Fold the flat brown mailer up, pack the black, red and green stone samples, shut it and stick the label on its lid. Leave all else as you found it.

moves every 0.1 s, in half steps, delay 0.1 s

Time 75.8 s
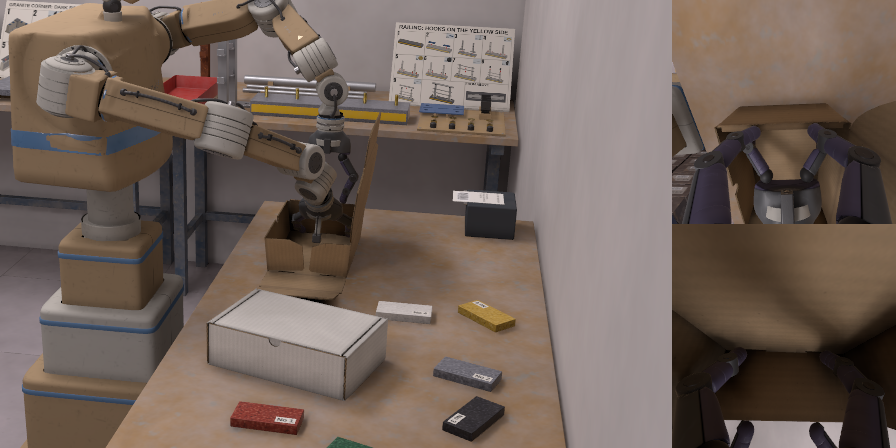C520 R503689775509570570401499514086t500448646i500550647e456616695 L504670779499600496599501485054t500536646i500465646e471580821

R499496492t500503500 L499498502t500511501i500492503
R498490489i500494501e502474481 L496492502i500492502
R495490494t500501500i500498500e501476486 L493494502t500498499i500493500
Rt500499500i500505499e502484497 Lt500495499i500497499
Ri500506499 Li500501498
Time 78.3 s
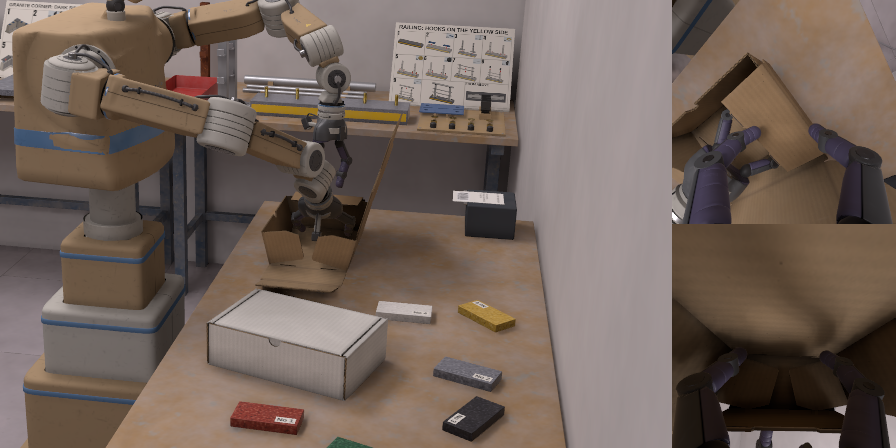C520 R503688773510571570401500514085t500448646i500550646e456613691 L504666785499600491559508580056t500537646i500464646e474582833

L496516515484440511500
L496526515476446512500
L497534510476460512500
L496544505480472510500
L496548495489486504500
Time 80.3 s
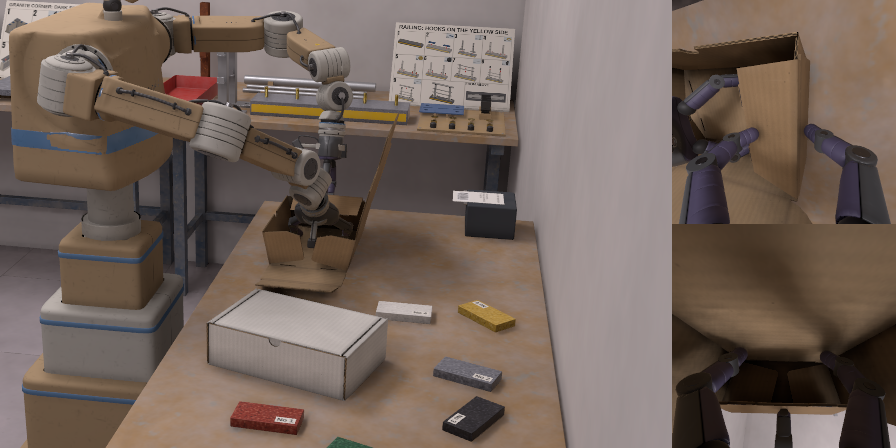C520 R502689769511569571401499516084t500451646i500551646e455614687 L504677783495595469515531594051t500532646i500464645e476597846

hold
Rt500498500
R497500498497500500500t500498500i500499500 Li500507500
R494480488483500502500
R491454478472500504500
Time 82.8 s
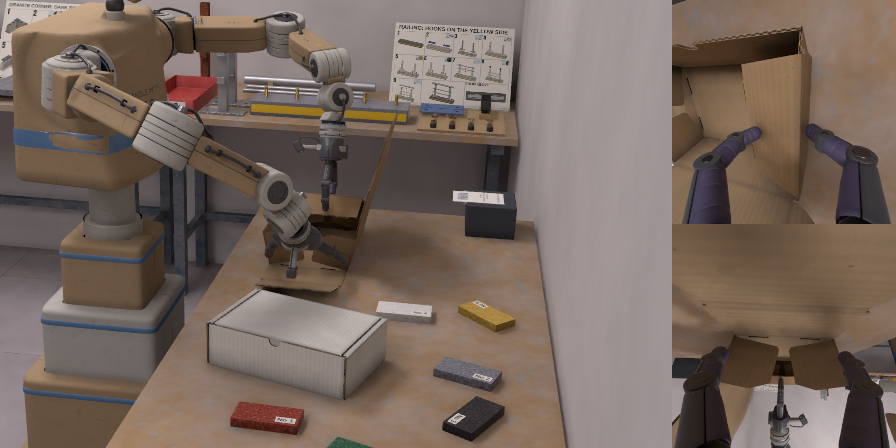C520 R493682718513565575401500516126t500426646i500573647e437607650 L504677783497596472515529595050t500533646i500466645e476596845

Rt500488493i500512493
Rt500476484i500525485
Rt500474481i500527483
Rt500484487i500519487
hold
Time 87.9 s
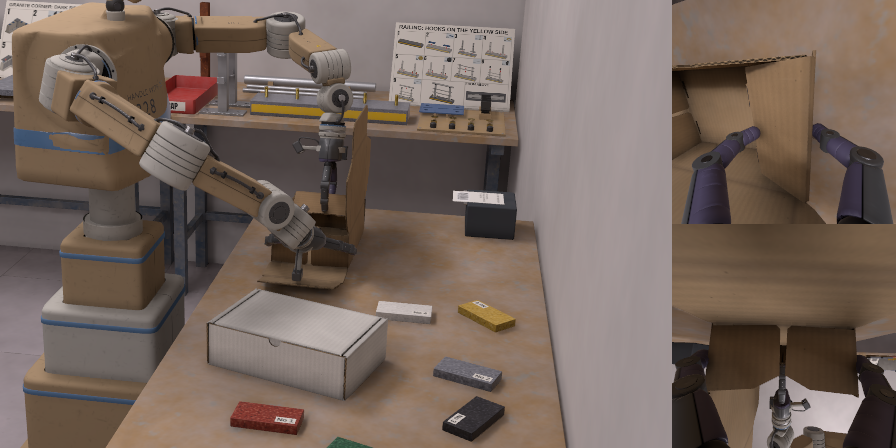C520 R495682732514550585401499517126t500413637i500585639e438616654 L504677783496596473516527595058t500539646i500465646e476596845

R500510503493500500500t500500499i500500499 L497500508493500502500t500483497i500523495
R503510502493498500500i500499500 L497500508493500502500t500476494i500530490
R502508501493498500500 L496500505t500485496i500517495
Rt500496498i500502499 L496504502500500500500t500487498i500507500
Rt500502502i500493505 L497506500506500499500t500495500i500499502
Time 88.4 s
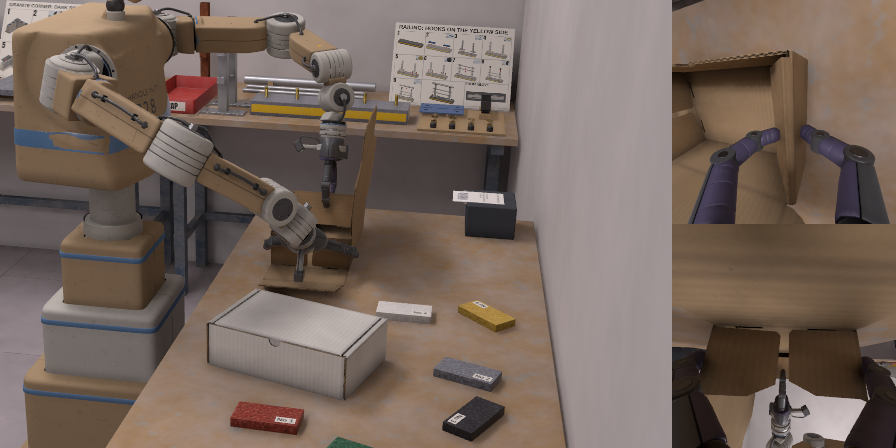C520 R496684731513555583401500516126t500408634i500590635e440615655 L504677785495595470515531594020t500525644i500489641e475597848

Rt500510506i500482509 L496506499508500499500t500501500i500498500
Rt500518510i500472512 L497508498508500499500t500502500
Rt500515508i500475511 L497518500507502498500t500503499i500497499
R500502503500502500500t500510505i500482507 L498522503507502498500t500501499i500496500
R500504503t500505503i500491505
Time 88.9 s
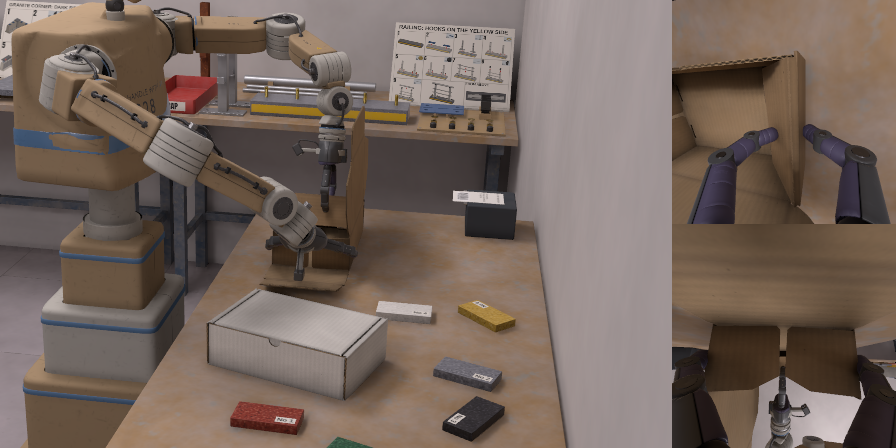C520 R496684731513555583401500515126t500412637i500585639e440615655 L504680785496597476516524596027t500529644i500485641e476597844

Rt500502502i500495503 Lt500501500
Rt500500501i500498501
Rt500499500i500499501
Rt500500499i500500501 Lt500499500
Rt500501500i500500501 Li500501500
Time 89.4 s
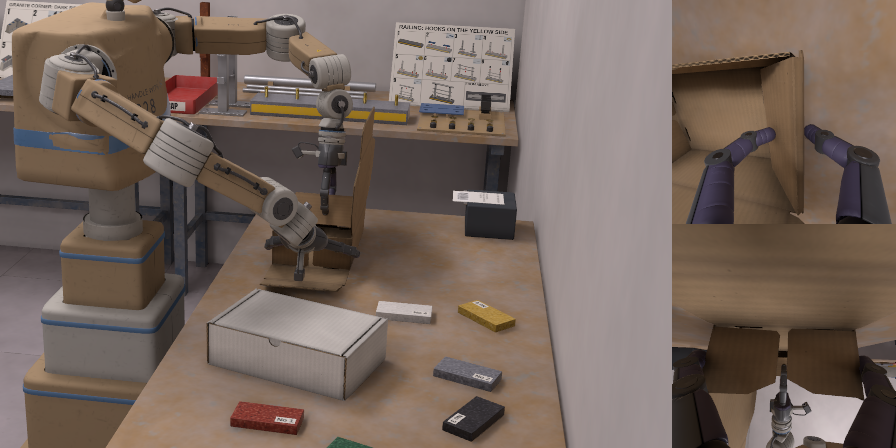C520 R496684732513555583401500516126t500408635i500590636e440615656 L504681785496597477516523596031t500531644i500483641e476598843

Ri500498501
Rt500501501 L499504502t500499501i500496504
Ri500497501 L499512502506500499500t500491499i500508500
L498520503511500498500t500482496i500521493
L498520503512500497500t500473490i500536480
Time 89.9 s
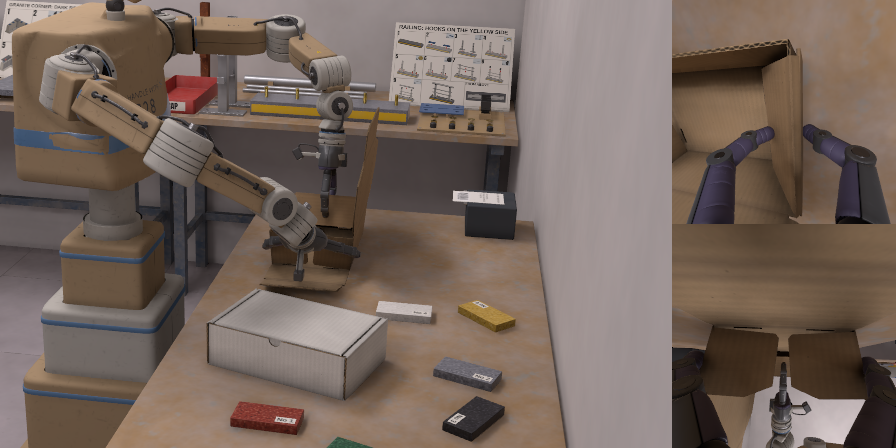C520 R496684732514555583401500516126t500407634i500592635e440615655 L504683786497598481516519597020t500524644i500488642e476598840

Rt500502501i500497502 L498514503511500498500t500480493i500526486
Rt500505503i500492505 L497512500510500497500t500485496i500515495
Rt500506504i500491506 L499512502510500497500t500492499i500507499
Rt500508505i500487507 L498512503t500498499i500503499
L499512504500500500500t500503504i500483507
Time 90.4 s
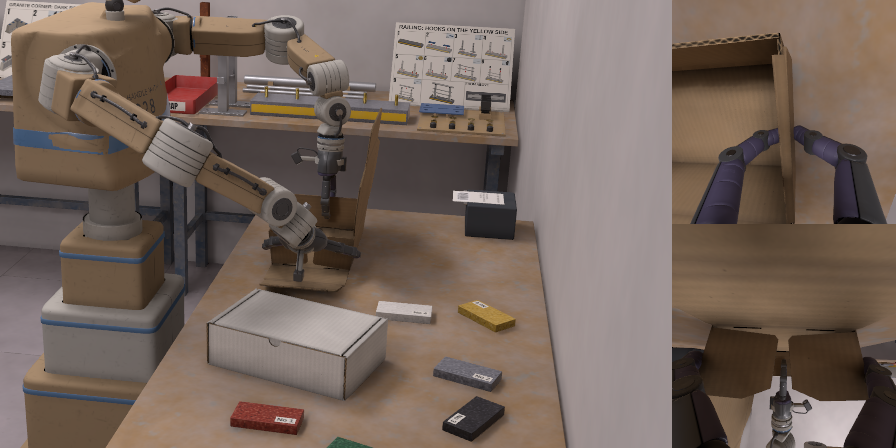C520 R496684731514555583401500516126t500407633i500592635e440615655 L504684787498599490517510598004t500517642i500496641e476598835

Rt500506504i500491505 L501510506497500500500t500503505i500480507
Rt500505503i500494504 Lt500503503i500495504
Rt500503502i500497502 L499502504497500500500t500490496i500526488
Rt500502501i500498501 L498500506497500500500t500479489i500543474
L500500507497500500500t500473485i500542469
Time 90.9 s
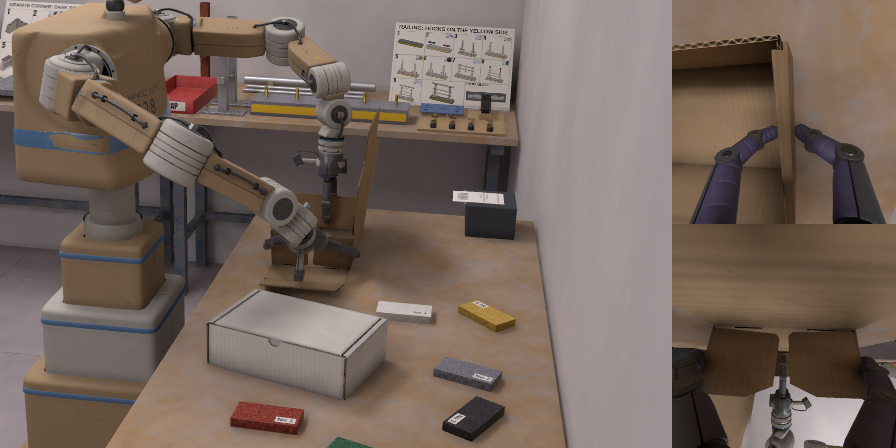C520 R496684732514555583401500516126t500408634i500591636e440615655 L505686787498599488516512598004t500516644i500496642e476599836

Ri500498501 L501500506496500499500i500531477
Rt500501501 L498500506t500476486i500532476
L498500506497500500500t500473486i500535474
L499500504496500502500t500474486
Rt500501500i500499501 L499500504i500536473
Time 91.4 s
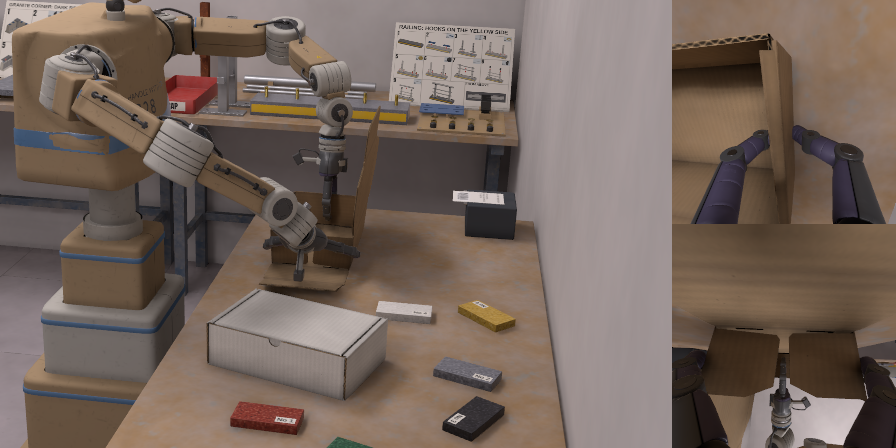C520 R496684732514555583401500516126t500408635i500590636e440615655 L505685788497599486516515598003t500515643i500496642e476599839

L498500503497500500500
hold
hold
Ri500498501
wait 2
L499504502507500498500
Rt500501501i500497502 L499508502515500496500
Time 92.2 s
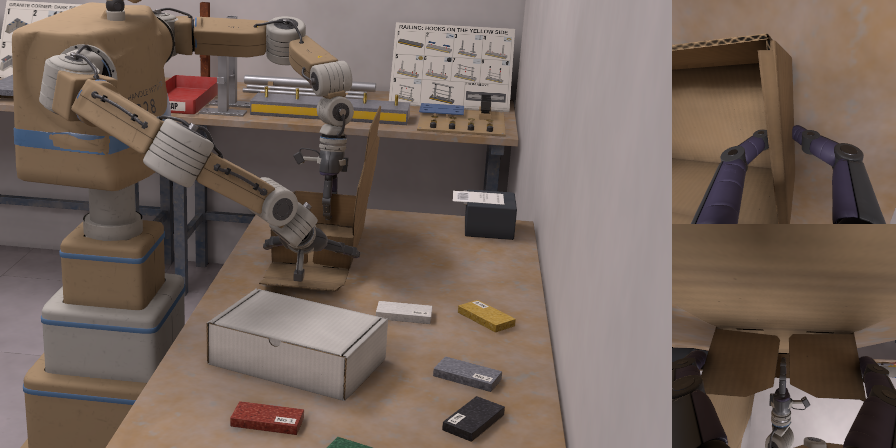C520 R496684732513555583401500516126t500408634i500590636e440615655 L505685789497599485516515598003t500515643i500496642e476599838

Rt500502501 L497508500520500497500
Ri500497502 L497508498520500497500
Rt500501501i500499501 L497504500512500497500
hold
Ri500499500 L498502503
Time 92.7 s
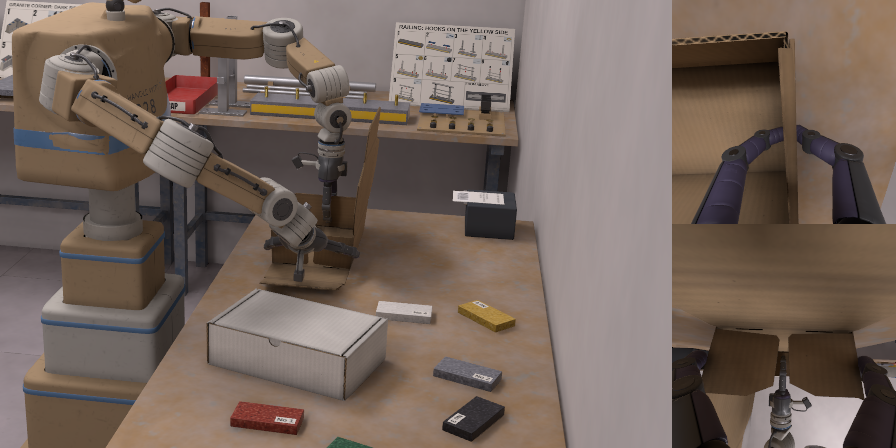C520 R496684731514554583401500516126t500409635i500589637e440615655 L505687789500600499517501599002t500516644i500497642e475598829

Ri500499501
hold
hold
R500498500496498499500i500499500
R501496496492498501500
R494490488489498504500t500498499i500501499
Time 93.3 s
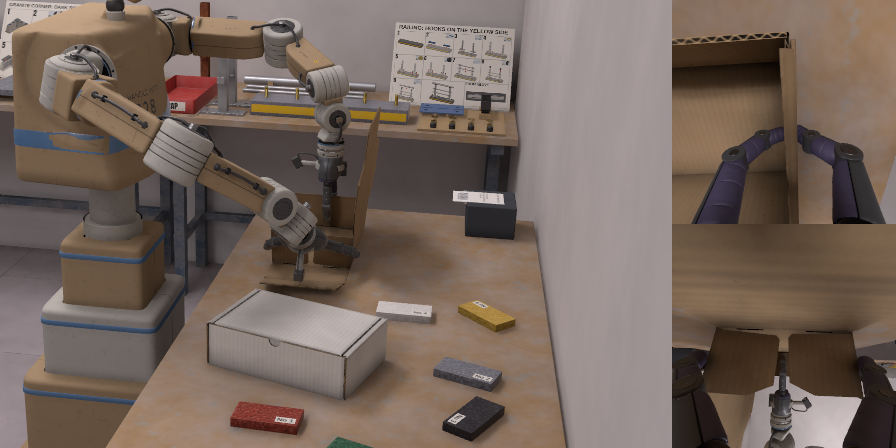C520 R496684731513556582401500515126t500409635i500589637e440614656 L505687789500600499517501599002t500516644i500497642e475598829

R486482479488498503500t500504503i500492505
R476478479488500503500t500518508i500470511
R468476486489500504500t500532512i500448512
R466476492490500503500t500506505i500498503
R469474494490498503500t500498502i500503499e491458486
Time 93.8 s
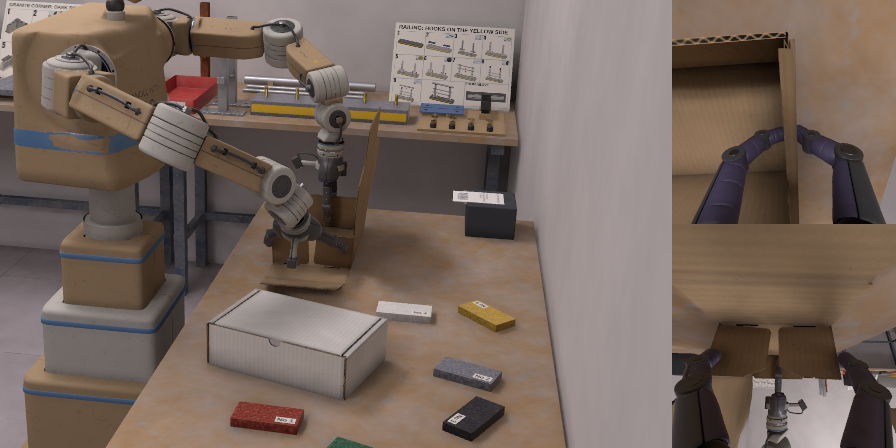C520 R491679726511565576401498515106t500431645i500554649e437605650 L505687789500600499517501599002t500516644i500497642e475598829

R480470503492498501500t500496500i500499497e499458494
R490464510493500500500t500507501i500492498e501458498
R498462516493500500500t500513500i500490499e505466504
R501464518t500513500i500496500e510466507
R505472529496500499500t500511500i500495500e514476515
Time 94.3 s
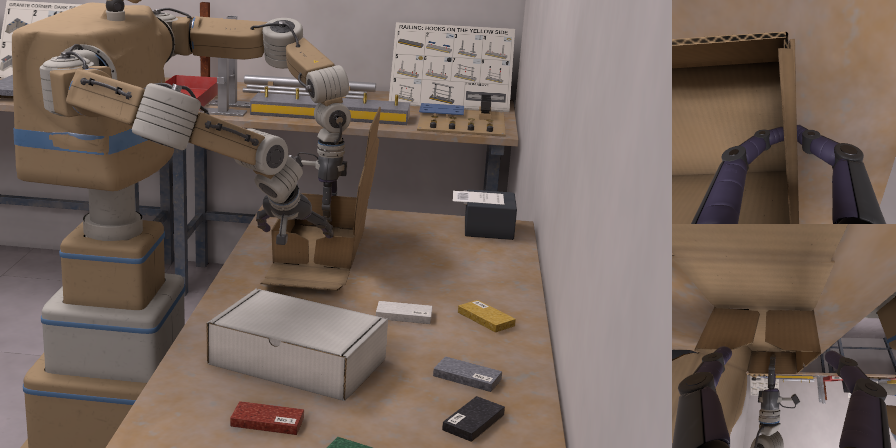C520 R487670727511570571401499515107t500433646i500556647e436598649 L505687789500600499517501599002t500516644i500497642e475598829

R508484536498502499500t500508500e517486518
R510494540498504499500t500508500
R511498541500506500500t500507501i500483500
R510500543500506500500t500521500i500462494 Lt500472484i500534474
R510500543t500501500i500502500
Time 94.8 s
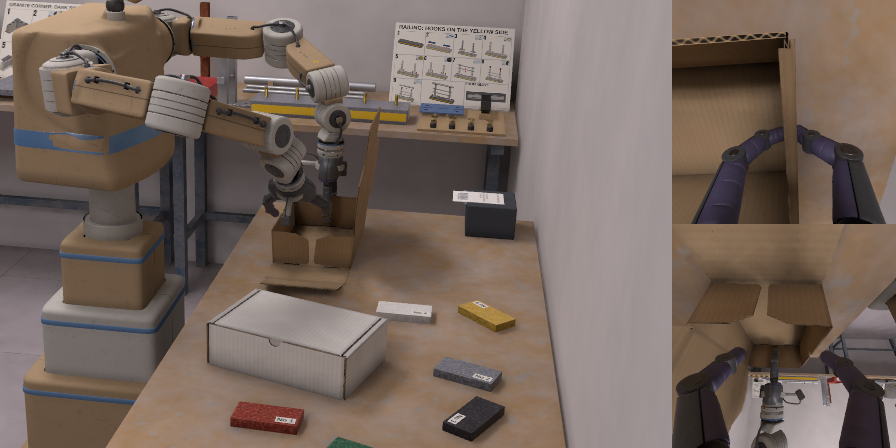C520 R491666737513571569402500519077t500450647i500543647e442596655 L505687789500600499517501599002t500516644i500497642e475598829

R510502543500504500500
R510500543500506500500
R509500542500506500500
R510500540
R511502541500504497500i500502500
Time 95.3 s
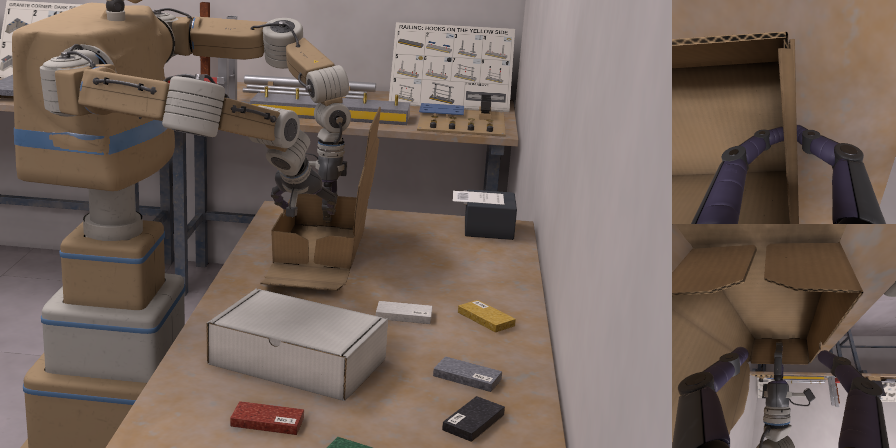C520 R494666748515571569403499523083t500449646i500549647e447597663 L505687789500600499517501599002t500516644i500497642e475598829

R510504543
R509504542500502500500
R510504540
R511504541
R511506541
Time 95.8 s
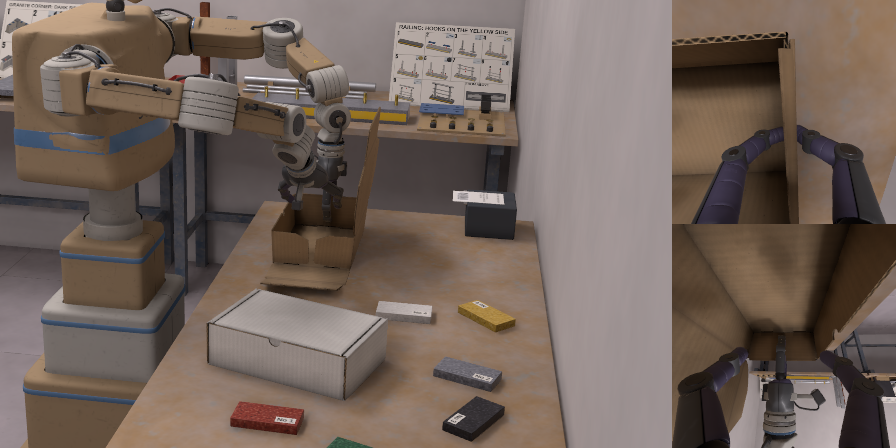C520 R497666760517571568403500524085t500449646i500550647e452599672 L505687789500600499517501599002t500516644i500497642e475598829

R510506540e515494539
R509506542e514492541
R509506542
R510506540
R510504540
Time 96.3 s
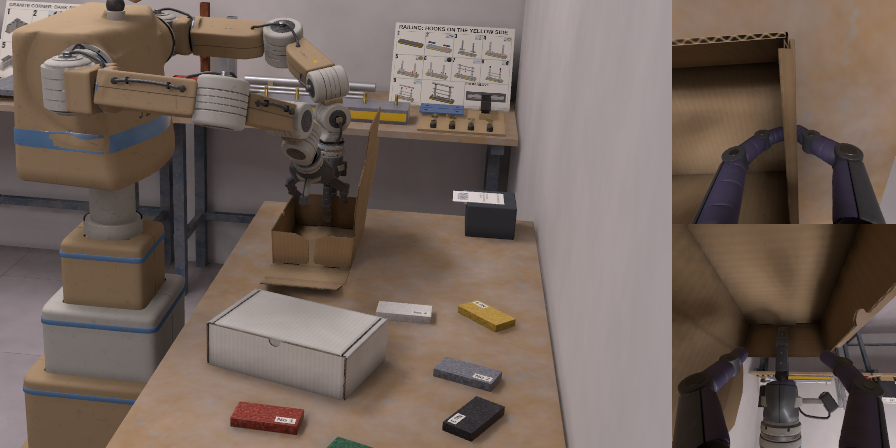C520 R500668771517571568403500524085t500449646i500550647e456600683 L505687789500600499517501599002t500516644i500497642e475598829

R510510540
R512542544501492498500
R513574545501484498500
R511584538500486500500
R505576529
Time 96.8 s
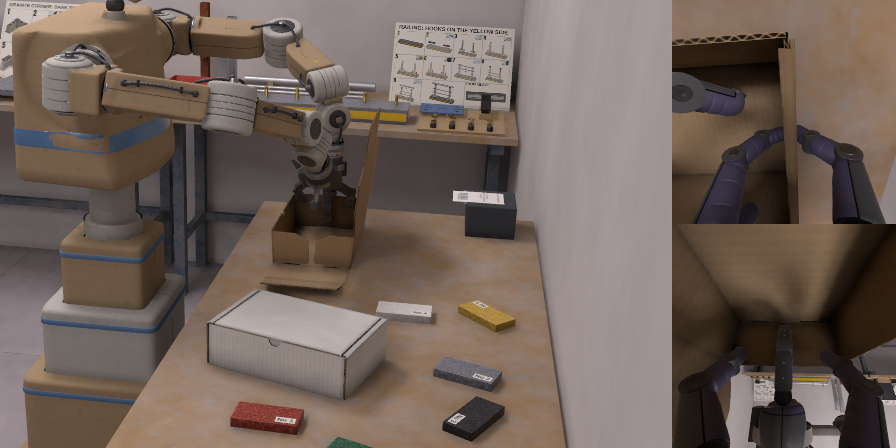C520 R504679783511571570401499517085t500449646i500550647e457610699 L505687789500600499517501599002t500516644i500497642e475598829

R501550521500498497500
R501526518
R500516510
R498516506
R498518503i500499500 Li500532475
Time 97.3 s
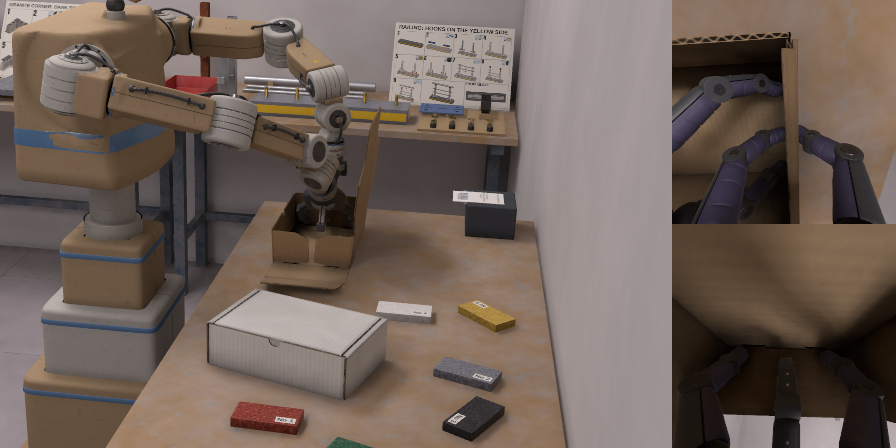C520 R505688787511571570401500515086t500449646i500551647e456616706 L505687789500600500516500599002t500516644i500498642e475598829

R498518503
hold
Ri500497501
hold
R495516504t500499500
Ri500496502 Lt500478489i500526483
R496516505 L498500503500498500500t500492497i500510495
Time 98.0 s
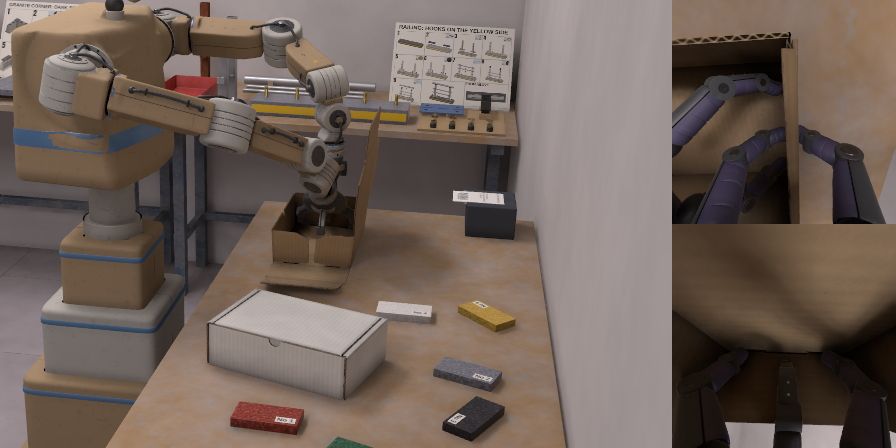C520 R505689787511570570401500515087t500449646i500552646e455617707 L505687789500600500516500599002t500517644i500498642e475598829

Ri500496502 L499498512t500501500i500499500
L499496514t500503500i500497500
Ri500495501 L500494510t500505500i500497500
L499490504t500507501i500487501
Ri500495501 L499480502500504500500t500506501i500483502
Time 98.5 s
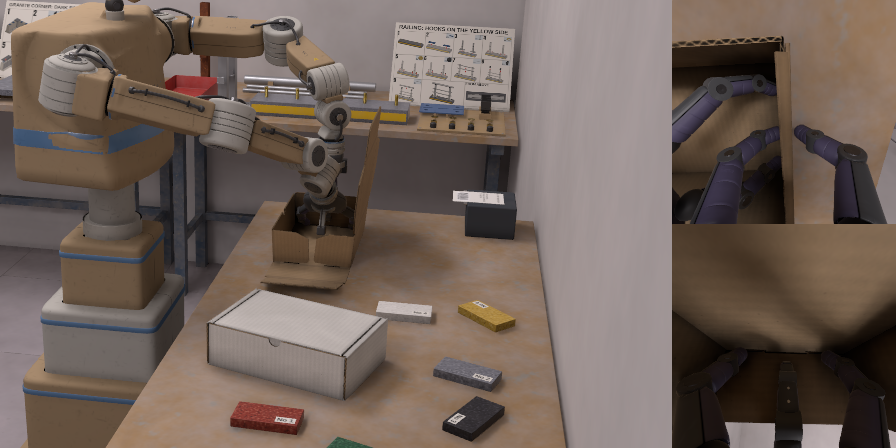C520 R505689787510570571401500515086t500449646i500552646e455617707 L505685791500600500516500599016t500522644i500490644e475597831

L499460502500524500500i500482502e497442498
Ri500495501 L499440502500546500500t500505501i500488502
L497430500500558500500t500511501i500487501
Ri500494501 L497438500500560500500
L500460500497558500500
